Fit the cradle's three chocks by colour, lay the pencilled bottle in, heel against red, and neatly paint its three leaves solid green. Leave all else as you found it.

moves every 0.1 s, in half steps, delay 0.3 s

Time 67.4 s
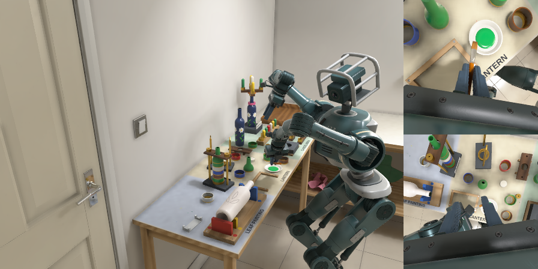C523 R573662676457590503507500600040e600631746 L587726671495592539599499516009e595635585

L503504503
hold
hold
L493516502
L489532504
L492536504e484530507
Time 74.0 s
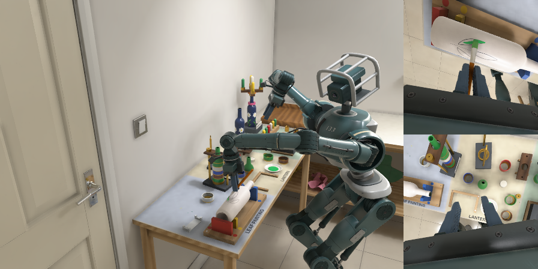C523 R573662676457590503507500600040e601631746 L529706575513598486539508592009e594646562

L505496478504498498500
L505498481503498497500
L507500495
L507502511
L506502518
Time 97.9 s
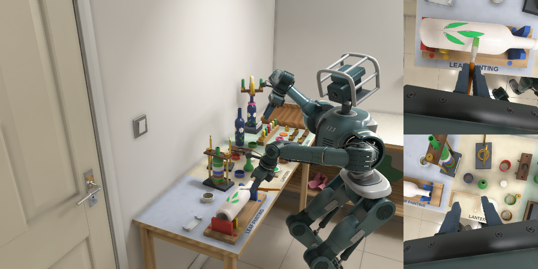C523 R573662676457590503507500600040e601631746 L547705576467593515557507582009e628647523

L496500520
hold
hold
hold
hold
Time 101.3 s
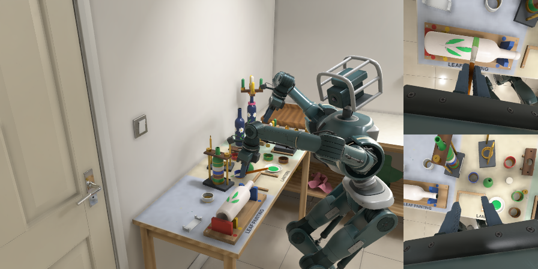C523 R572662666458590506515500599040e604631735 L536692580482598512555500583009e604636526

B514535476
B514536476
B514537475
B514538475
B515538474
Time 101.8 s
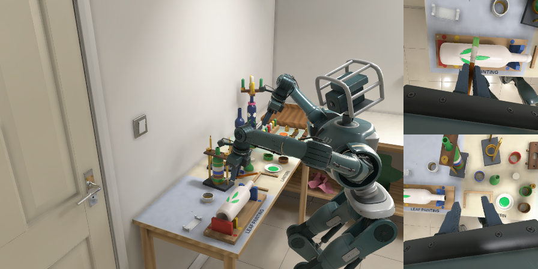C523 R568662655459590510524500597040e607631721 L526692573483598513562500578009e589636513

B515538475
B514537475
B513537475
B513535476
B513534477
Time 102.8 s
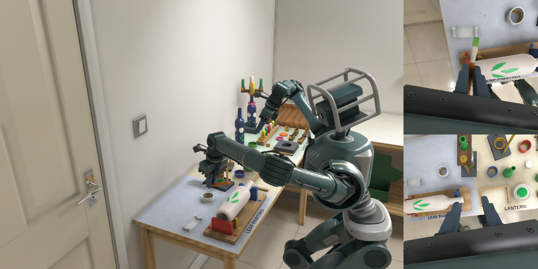C523 R559662633461590518542500591040e609631690 L501692560486598516576500565009e552636489

B508521486
B507518488
B505515490
B504512492
B503508494
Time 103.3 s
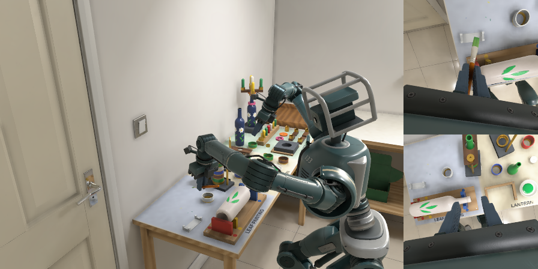C523 R554662626462590520547500588040e608631679 L493692556487598517580500560009e539636482

B502505497
hold
hold
hold
hold
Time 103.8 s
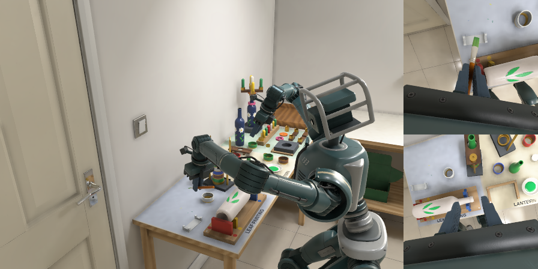C523 R553662623463590521549500587040e607631675 L489692555488598517581500559009e533636479

hold
L499516507503512497500
L497534516505528497500
L492554525509544495500
L493568533514556493500
L492576538518560494500
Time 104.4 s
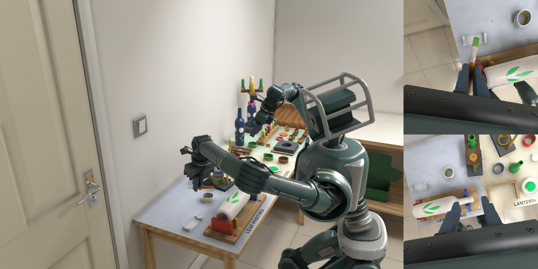C523 R553662623463590521549500587040e607631675 L490693556489598518583499556009e532637480

L492576538521560497500
L494576536525562498500
L492576535528562500500
L491576536530560504500
L492574535530556504500
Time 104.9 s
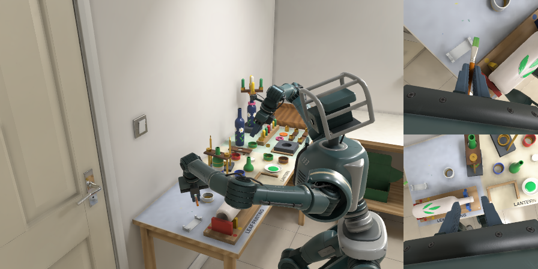C523 R553662623463590521549500587040e607631675 L488711565508594533599489506009e524653483

L493572531529548506500
L495570525526540506500
L497556513515522504500e496536530
L499542504504508501500e501518514
L499524502
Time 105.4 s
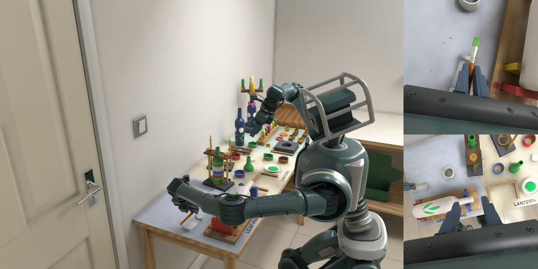C523 R553662623463590521549500587040e607631675 L486732575530583548587497452009e519675493

L500514500
hold
hold
hold
hold
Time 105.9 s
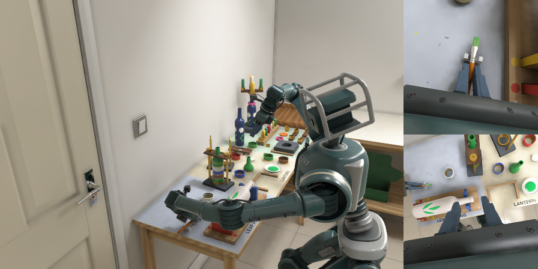C523 R553662623463590521549500587040e607632675 L485742577534580550582501443009e519681497

hold
hold
hold
L502500501500500500515
hold
L500500500
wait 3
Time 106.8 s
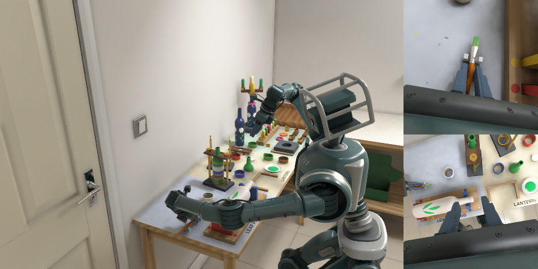C523 R553662623463590521549500587040e607632675 L486742577534580550582501443019e519681497

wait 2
L498492499
L497476495
L495460491
L493452486
L488442480
L482430472
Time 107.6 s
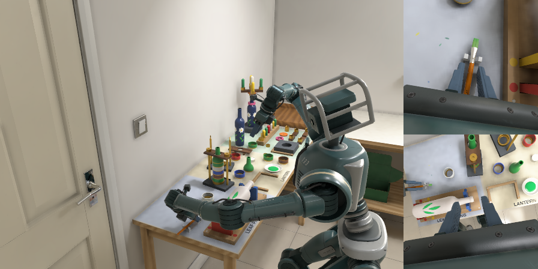C523 R553662623463590521549500587040e607632675 L485740576534580550582501443024e519680497

L477424465
L477424465
L479434469
L483450476
L491468485
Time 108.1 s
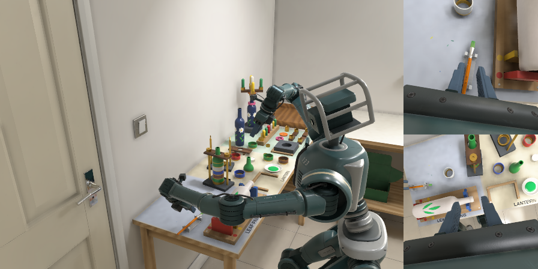C523 R553662623463590521549500587040e607632675 L481723569533580550582501443024e519672493

L497488495
hold
L500502500
hold
hold
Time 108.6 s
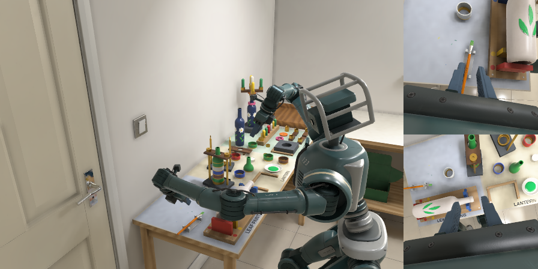C523 R553662623463590521549500587040e607632675 L477711564533580550582501443024e520667492

hold
L500502500
hold
hold
hold
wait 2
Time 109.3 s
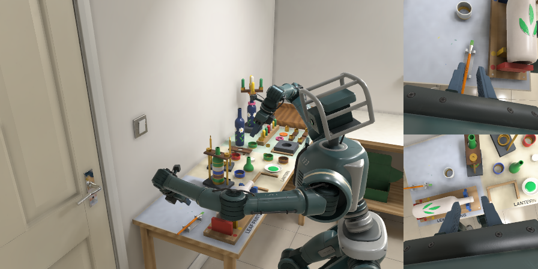C523 R553662623463590521549500587040e607632675 L477711564534580550582501443024e520668492

hold
hold
hold
hold
hold
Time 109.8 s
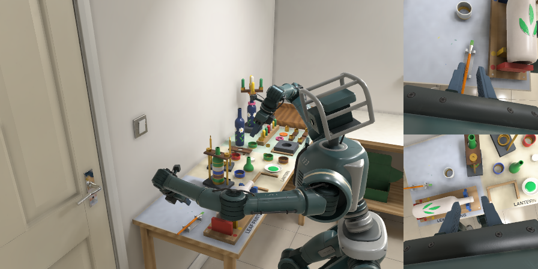C523 R553662623463590521549500587040e607632675 L477711564534580550582501443024e520668492

done
